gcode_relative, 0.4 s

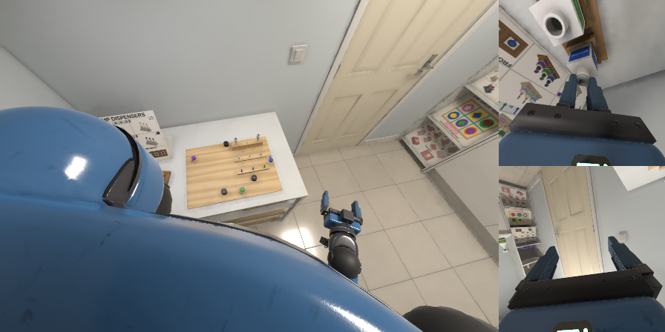R 392 -202 315, 94 4 -34, -4 100 0, 94. L 188 832 135, 5 33 -94, -99 17 0, 23. Base. Camera 90 27 908, 44 19 -88, 40 -92 0

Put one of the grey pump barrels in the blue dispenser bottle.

T2 G91 G1 X-0.9 Y-0.2 Z-0.3 A0.0 B0.0 C0.0 S37.8
